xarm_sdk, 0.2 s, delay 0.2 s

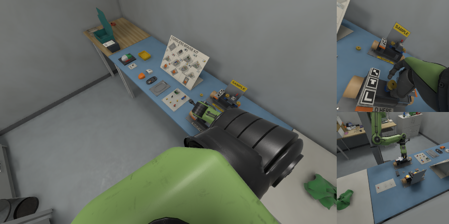R 253 -429 131, -1 -2 -100, -13 -99 3, 11, tips 3 28 124, 28 64 125, 7 44 70, -10 41 62. Base. Camera 105 -36 809, 40 -26 -88, -54 -84 0
arm.set_servo_cartesian([252.7, -429.5, 131.4, 178.6, 0.1, -7.4])
arm.set_gripper_position(95)
arm.move_thumb(3.1, 28.5, 124.2)
arm.move_index(28.3, 64.3, 125.1)
arm.move_middle(6.8, 44.2, 70.1)
arm.move_ring(-10.1, 41.3, 62.5)
base.move(0.0, 0.0, 0.0)

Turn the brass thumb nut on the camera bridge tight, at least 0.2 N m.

arm.set_servo_cartesian([252.5, -429.4, 131.5, 178.6, 0.1, -7.5])
arm.set_gripper_position(0)
arm.move_thumb(14.6, 46.8, 122.0)
arm.move_index(22.3, 44.2, 120.5)
arm.move_middle(6.8, 44.2, 69.3)
arm.move_ring(-10.1, 41.3, 61.7)
base.move(0.1, 0.0, 0.0)
